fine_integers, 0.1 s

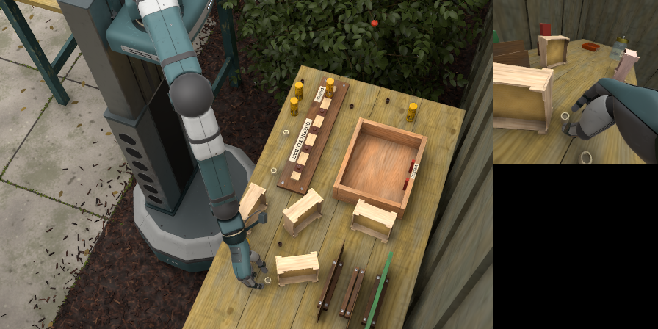R 506 -429 27, 49 8 -87, 16 -99 0, 16, tips 15 25 125, 15 69 126, 6 44 74. Camera 800 -906 1662, -25 42 -87, 92 39 -8
50563,-42949,2749,-29850,-2444,-7993,1614,1495,2508,12468,1501,6865,12586,644,4379,7399

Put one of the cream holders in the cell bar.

51492,-42801,2103,-29814,-2572,-7993,1206,1543,2953,12417,1557,6418,12533,638,4413,7392
